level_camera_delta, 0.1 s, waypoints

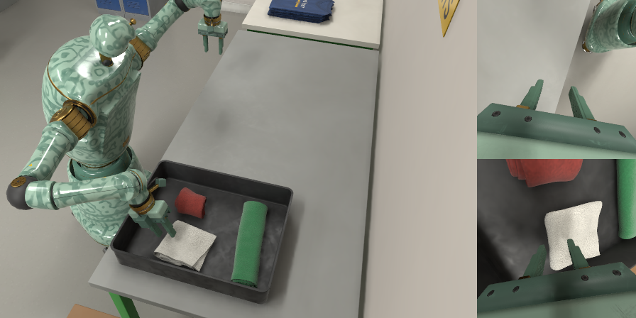R -213 1010 657, 37 92 -13, 88 -39 -26, 42. L -96 860 1453, -1 100 0, -96 -1 27, 51. Base. Camera 1063, 1 72 69, 100 -1 0

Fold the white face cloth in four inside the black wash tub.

R500432500506500522506 L500500500 B500500500
